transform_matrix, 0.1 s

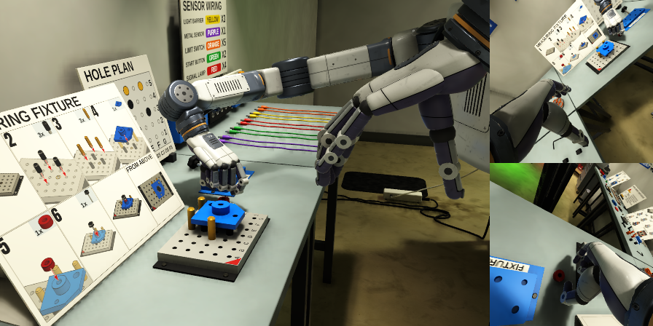R 551 -160 29, 0 0 -100, -77 64 0, 26, tips 17 18 106, 16 75 108, 6 44 74, -10 40 66, -21 39 59. L 397 338 253, 0 0 -100, -87 50 0, 96, tips 15 12 123, 21 -106 124, 4 -106 125, -13 -107 122, -28 -104 102. Base. Camera 574 743 415, -7 -94 -33, -100 8 -1
right matrix: -0.644 -0.765 0.001 0.551 -0.765 0.644 -0.005 -0.160 0.003 -0.004 -1.000 0.029; gripper: 0.026; thumb: 0.017 0.018 0.106; index: 0.016 0.075 0.108; middle: 0.006 0.044 0.074; ring: -0.010 0.040 0.066; little: -0.021 0.039 0.059
left matrix: -0.497 -0.868 0.003 0.397 -0.868 0.497 -0.004 0.338 0.002 -0.005 -1.000 0.253; gripper: 0.096; thumb: 0.015 0.012 0.123; index: 0.021 -0.106 0.124; middle: 0.004 -0.106 0.125; ring: -0.013 -0.107 0.122; little: -0.028 -0.104 0.102
base: 0.000 0.000 0.000

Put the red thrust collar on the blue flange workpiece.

right matrix: -0.665 -0.747 0.002 0.550 -0.747 0.665 -0.005 -0.173 0.003 -0.005 -1.000 0.024; thumb: 0.017 0.019 0.106; index: 0.016 0.076 0.107; middle: 0.006 0.044 0.073; ring: -0.010 0.040 0.065
left matrix: -0.497 -0.868 0.002 0.397 -0.868 0.497 -0.003 0.338 0.002 -0.004 -1.000 0.252
